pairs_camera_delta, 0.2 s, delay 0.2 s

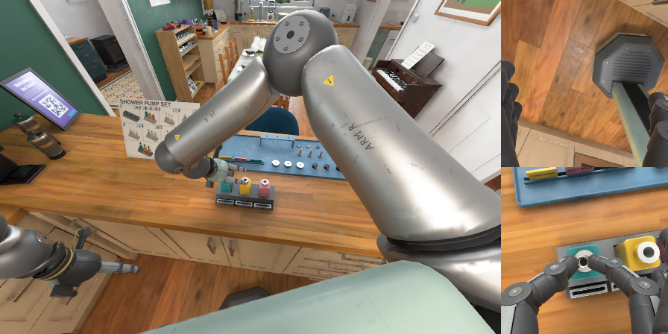R -102 25 650, 17 14 98, 97 14 -19, 7, tips 0 -15 144, 23 78 145, 0 10 146, -23 78 145. L -404 304 464, 0 67 75, 98 -16 15, 126, tips 0 76 145, 23 -74 147, 0 -74 147, -23 -74 147. Base. Camera 1589, 0 -67 -75

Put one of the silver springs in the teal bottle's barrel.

R: position x=+1 y=+0 z=+2 grip=-7 thumb thumb_x=+0 thumb_y=+6 thumb_z=-2 index index_x=+0 index_y=+0 index_z=+0 middle middle_x=+0 middle_y=-11 middle_z=-4 ring ring_x=+0 ring_y=+0 ring_z=+0 | L: position x=+0 y=+0 z=+1 | base forward=+0 left=+0 turn_left=+0.0
